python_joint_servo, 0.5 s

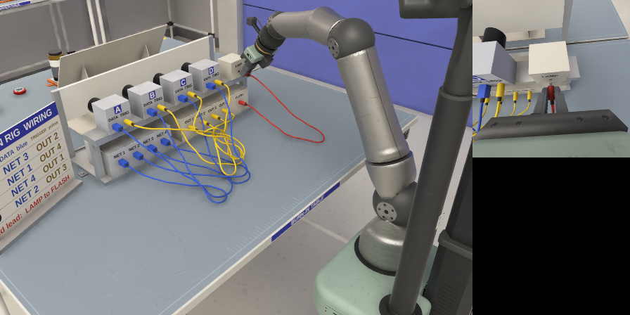R joints 3 23 -23 84 34 43 -40, 679 -179 174, 61 0 -79, 0 -100 0, 13. Torso joints 408. Base. Camera -270 861 752, 58 -60 -54, -73 -68 -2
arm.servo_j([0.047, 0.410, -0.408, 1.470, 0.588, 0.744, -0.704])
arm.gripper.move(0.013)
torso.move(0.408)
base.move(0.000, 0.000, 0.000)

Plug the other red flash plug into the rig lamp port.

arm.servo_j([0.051, 0.459, -0.405, 1.396, 0.588, 0.765, -0.679])
arm.gripper.move(0.000)
